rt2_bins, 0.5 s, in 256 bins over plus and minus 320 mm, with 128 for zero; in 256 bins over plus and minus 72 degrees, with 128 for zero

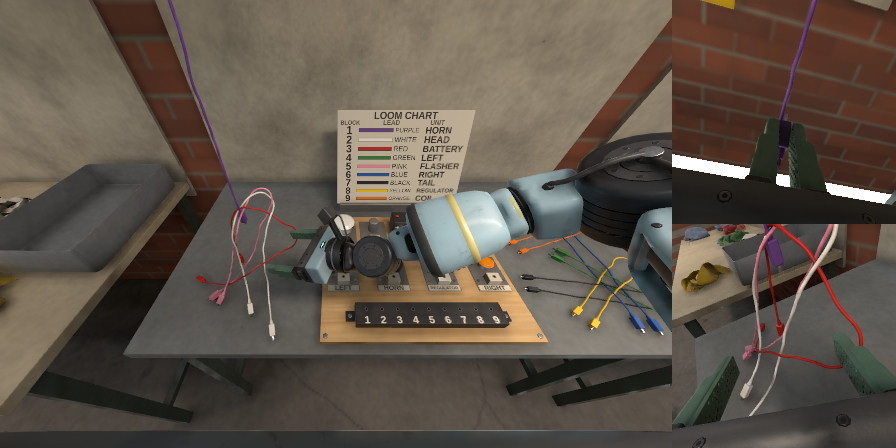R 490 111 159, 34 88 -34, 93 -36 1, 90. L 503 188 798, 100 0 8, 0 100 -1, 11. Base. Head 0 45. Camera 183 0 544, 71 0 -70, 0 -100 0

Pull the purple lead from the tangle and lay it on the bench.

0 133 147 124 128 128 128 46 128 128 128 128 128 128 255 128 128 128 128 128
